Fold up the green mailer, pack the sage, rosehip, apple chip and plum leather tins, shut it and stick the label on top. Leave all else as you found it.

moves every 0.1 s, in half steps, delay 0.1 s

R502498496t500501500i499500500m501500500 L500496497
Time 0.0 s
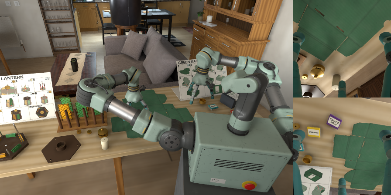C534 R580648475500600500401500515142t500418647i571541647m429541647e645598449 L488670465500600500599500485142t500582647i571459647m429459647e449601407

R505504496t500503501i496498502m504498502
R508514494t500511503i486492504m514492504
R511524495500498500500t500503501i498499501m502499501
R512530493t500511503i485491504m515491504
R514532492t500498498i504502497m496502497
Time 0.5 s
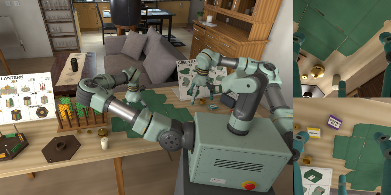C534 R581650475500600500401500514130t500425649i562536650m438536650e646600450 L488669465500600500599500485142t500582647i571459647m429459647e449601407

R514532492t500499498i503502497m497502497
R514530492501498502500t500498497i506503496m494503496
R512530493t500503499i501500498m499500498
R512530493t500505499i498499499m502499499
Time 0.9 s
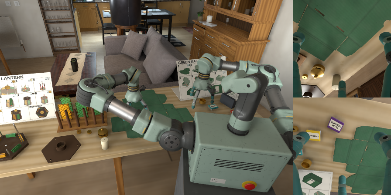C534 R583656474500600500401500514132t500426647i564537648m436537648e649604451 L488669465500600500599500485142t500582647i571459647m429459647e449601407

R512530493500498500500t500504500i497498500m503498500
R514530492t500504500i496498500m504498500
R514530492i496498500m504498500
R514530492i496498500m504498500
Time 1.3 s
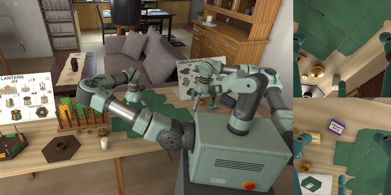C534 R585662473500600500401500512123t500431647i561535647m439535647e652607451 L488669465500600500599500485142t500582647i571459647m429459647e449601407

R512530493500498500500t500502500i496498500m504498500
R512530493t500502500i496498500m504498500
R512530493t500503500i496498500m504498500
R514532492500498500500t500503500i496498500m504498500
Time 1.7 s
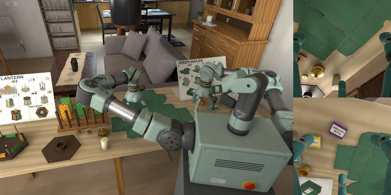C534 R587667472500600500401500511114t500434647i556532647m444532647e654611452 L488669465500600500599500485142t500582647i571459647m429459647e449601407

R512530493t500504500i496497500m504497500
R512530493i496497500m504497500
R512530493t500504500i496497500m504497500
R514530492500498500500i496498500m504498500
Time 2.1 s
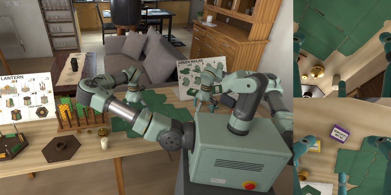C534 R589673472500600500401500511104t500438647i551530647m449530647e656615452 L488669465500600500599500485142t500582647i571459647m429459647e449601407

R514530492t500503500i496498500m504498500
R511524495t500503500
R506514495t500504500
Rt500504500
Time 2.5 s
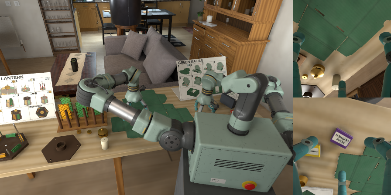C534 R591679471500600500400500510095t500442647i547527647m453527647e659619452 L488669465500600500599500485142t500582647i571459647m429459647e449601407

Rt500504500i493496500m507496500
Rt500501500i500501500m500501500
Rt500505500i494497500m506497500
Rt500499500i503502500m497502500
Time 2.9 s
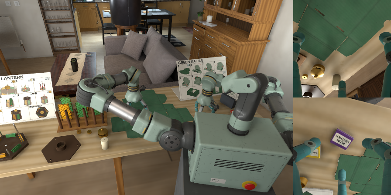C534 R591679471500600500400500510088t500446647i544526647m456526647e659619452 L488669465500600500599500485142t500582647i571459647m429459647e449601407

R503496498t500499500
R505494496
hold
hold
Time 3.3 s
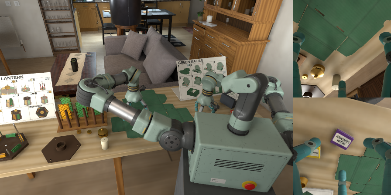C534 R591679471500600500400500510090t500446647i546527647m454527647e659619452 L488669465500600500599500485142t500582647i571459647m429459647e449601407

hold
R500508497t500501500i499499500m501499500
R500520497t500504500i495496500m505496500
R500530497t500503500i497498500m503498500
R500532497502502499500t500503500i497498500m503498500
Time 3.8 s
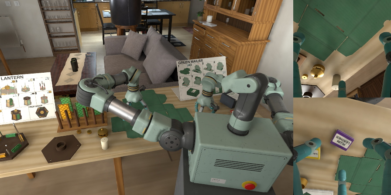C534 R591681470500600500400500510085t500449647i544525647m456525647e659620452 L488669465500600500599500485142t500582647i571459647m429459647e449601407

R500532497t500507499i492496499m508496499
R502534496t500505500i496498500m504498500
R503546498501502502500t500502500i497499500m503499500
R503558498t500501500i501500500m499500500
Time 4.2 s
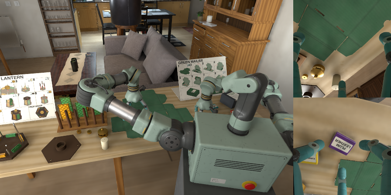C534 R591687470501600500401501511074t500454646i538522646m462522646e659624453 L488669465500600500599500485142t500582647i571459647m429459647e449601407

R502562499
R502556496t500501500 L503498498
R500536497500500500500
hold
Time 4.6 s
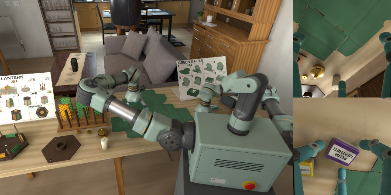C534 R591698470500600500401500511074t500455646i539522646m461522646e659631453 L488670465500600500599500486142t500582647i571459647m429459647e449601407

hold
hold
Rt500508500i493496500m507496500
Rt500512500i490494500m510494500
Rt500512500i490494500m510494500
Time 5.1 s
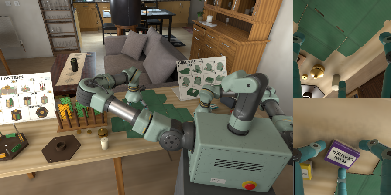C534 R591699470500600500401500511067t500459647i536521646m464521646e659633453 L488670465500600500599500485142t500582647i571459647m429459647e449601407

Rt500504500
Rt500504499i495498499m505498499
Rt500506498i492496497m508496497
Rt500509497i489494496m511494496
Rt500508498
Ri490495497m510495497
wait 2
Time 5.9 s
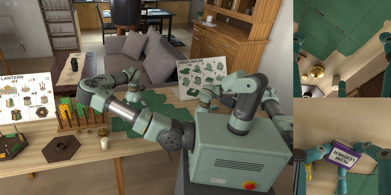C534 R591699470500600500401500511048t500469646i529516646m471516646e659633453 L488670465500600500599500485142t500582647i571459647m429459647e449601407

R519460499
R543426498
R582424500
R612456500
R633486502
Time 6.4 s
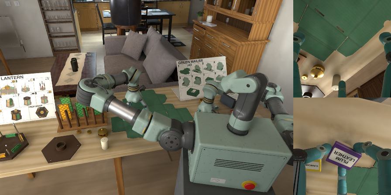C534 R599689470500600501401500511048t500469646i529516646m471516646e670626450 L488670465500600500599500485142t500582647i571459647m429459647e449601407

R641496503
R641498503
R640500504
R633512502
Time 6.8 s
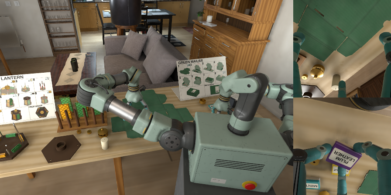C534 R620689471500600500401500511048t500469646i529516646m471516646e685625443 L488670465500600500599500485142t500582647i571459647m429459647e449601407

R621528503
R587548501
R552556499
R520544497
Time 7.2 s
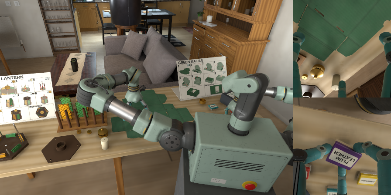C534 R641693472499600500401499511048t500469646i529516646m471516646e699627432 L488670465500600500599500485142t500582647i571459647m429459647e449601407

Rt500505499i492497498m508496498
Rt500502500i497499500m503499500
Rt500499500i501500500m499500500
R500498497t500498500i502501500m498501500
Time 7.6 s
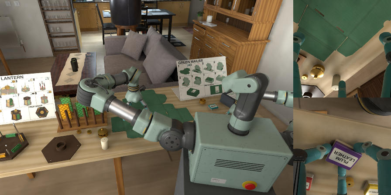C534 R643699472500600500401500511049t500469646i529516646m471516646e700630431 L488670465500600500599500485142t500582647i571459647m429459647e449601407

Rt500497500i503502500m497502500
Rt500496500i503502500m497502500
Rt500492500i505503500m495503500
Rt500493500i504503500
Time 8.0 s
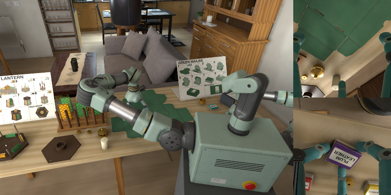C534 R643699472500600500401500511057t500465646i532518646m467518646e700630431 L488670465500600500599500485142t500582647i571459647m429459647e449601407

Rm497502500
Rt500498500
R502490499t500497500i503502500m497502500
R499452498
R493410498t500496500i504502500m497502500 L500496497
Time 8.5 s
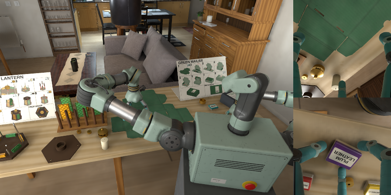C534 R643699472500600500401500511068t500458646i536521646m464521646e700630431 L488670465500600500599500485142t500582647i571459647m429459647e449601407

R485378496t500496500i503502500m497502500
R477370492t500496500i504502500m497502500
R471368491t500496500i504502500m496503500
R472376493
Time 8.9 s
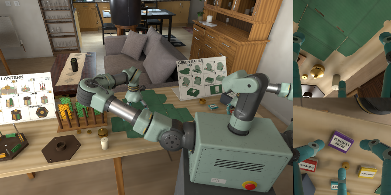C534 R641682471500600501401500511076t500453646i540523646m460523646e699620431 L488669465500600500599500485142t500582647i571459647m429459647e449601407

R479412495m498501500
hold
hold
hold
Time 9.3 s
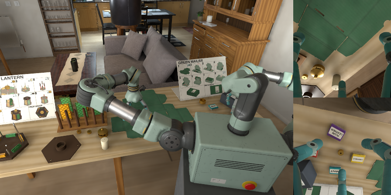C534 R637665471500600500401500511082t500451646i543524646m457525646e696610432 L488670465500600500599500485142t500582647i571459647m429459647e449601407

R503498498
hold
L499498496500498500500
L499498496500496500500
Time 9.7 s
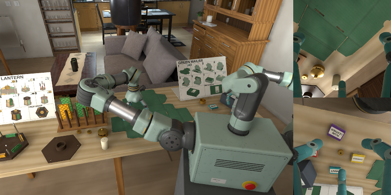C534 R637665471500600500401500511082t500451646i543524646m457524646e696610432 L488670465500600500599500485142t500582647i571459647m429459647e449601407

L496496495502490499500
L495496494500484497500
L491496492500476497500
R500498497 L490498490499470496500e493508488
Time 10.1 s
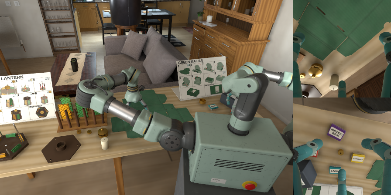C534 R637665471500600500401500511082t500451646i543524646m457524646e696610432 L487670464501600500600499492142t500582647i571459647m429459647e448602406

L489498488501466494500e491512484
L489500488500460493500e490516483
L488502487498454491500e489520481
L488504487497448490500
